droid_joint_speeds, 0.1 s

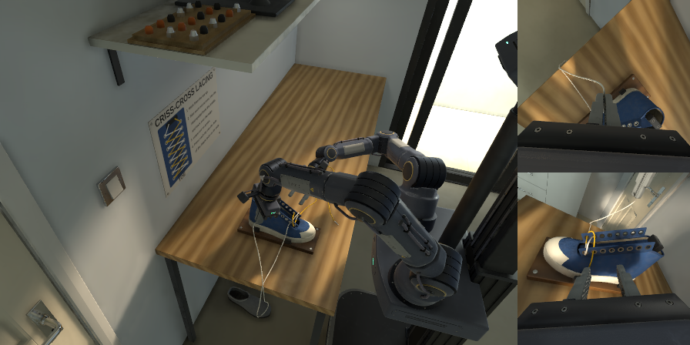R joints 72 89 83 112 -66 40 -83, 482 -119 120, 35 84 -42, 83 -7 55, 42. L joints -9 39 12 82 -35 58 74, 568 101 209, 21 -3 -98, 62 -77 15, 3. Torso joints 535. Base. Camera 363 818 1047, 21 -73 -65, -96 -28 0

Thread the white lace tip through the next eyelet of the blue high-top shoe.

[0.00, 0.00, 0.00, 0.00, 0.00, 0.00, 0.00, 0.62, 0.24, 0.19, 0.14, -0.51, 0.01, 0.33, -1.00, 0.97, 0.000, 0.000, 0.000, 0.00]
